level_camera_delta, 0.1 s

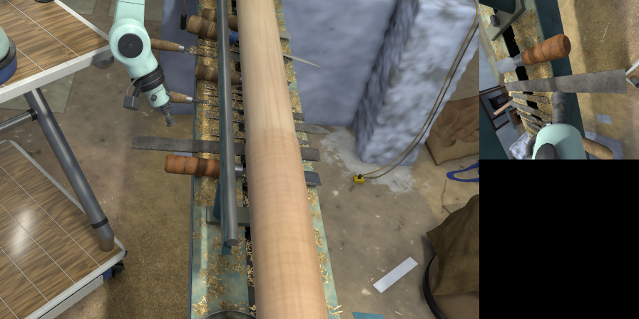R -42 792 896, 49 84 -23, -87 49 -3, 40. Camera 858, 9 70 71, 99 -13 0

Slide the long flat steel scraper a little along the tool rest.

R505503501502499504500
